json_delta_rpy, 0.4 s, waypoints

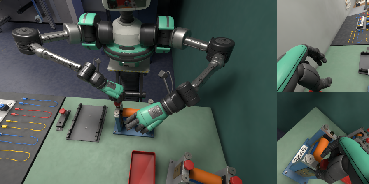R 354 -24 258, 1 -1 -100, -1 100 -1, 21, tips 12 21 125, 15 69 126, 6 44 74, -10 40 66, -22 39 60. L 527 79 353, -6 -41 -91, -59 75 -30, 38, tips 15 -20 125, 24 -73 125, 6 -74 125, -10 -40 66, -22 -39 60. Base. Camera 774 99 849, -62 -3 -78, -6 100 1

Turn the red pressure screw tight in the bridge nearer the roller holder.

{"right": {"position": {"x": 42.5, "y": 9.2, "z": 0.4}, "rotation": {"roll": 0.0, "pitch": 0.1, "yaw": -0.2}, "grip": 0.16, "thumb": {"thumb_x": 3.7, "thumb_y": 4.4, "thumb_z": -0.4}, "index": {"index_x": 0.5, "index_y": -1.3, "index_z": -0.6}, "middle": {"middle_x": 0.1, "middle_y": 0.3, "middle_z": 0.0}, "ring": {"ring_x": -0.1, "ring_y": 0.2, "ring_z": -0.2}, "little": {"little_x": 0.1, "little_y": 0.0, "little_z": 0.1}}, "left": {"position": {"x": -3.2, "y": 0.7, "z": 1.4}, "rotation": {"roll": 0.0, "pitch": -0.2, "yaw": 0.0}, "thumb": {"thumb_x": 0.2, "thumb_y": 0.0, "thumb_z": 0.0}, "index": {"index_x": -0.1, "index_y": -0.6, "index_z": 0.0}, "middle": {"middle_x": 0.0, "middle_y": 0.1, "middle_z": 0.0}, "ring": {"ring_x": 0.0, "ring_y": 0.0, "ring_z": 0.1}, "little": {"little_x": 0.2, "little_y": 0.2, "little_z": 0.1}}, "base": {"forward": -1.7, "left": 0.2, "turn_left": 0.1}}
